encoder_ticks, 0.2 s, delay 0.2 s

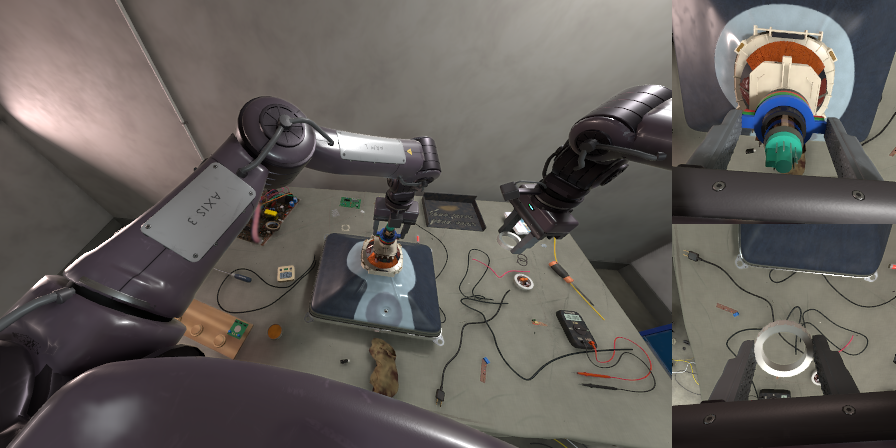R joints 124 43 -129 90 -76 23 -155, 532 -296 491, 0 -1 -100, 96 28 0, 48. L joints 101 -8 -125 57 -64 28 -16, 570 -29 379, 1 0 -100, 10 -100 0, 71. Torso joints 868. Base. Head 15 50. Camera 132 17 915, 62 17 -77, 26 -97 0
3457,2538,584,3071,1183,2315,288,48,3200,1961,631,2697,1318,2365,1860,71,868,0,0,2048,2219,2617

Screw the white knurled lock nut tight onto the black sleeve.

3456,2537,584,3070,1183,2315,288,43,3199,1960,629,2694,1318,2366,1859,85,868,0,0,2048,2219,2617
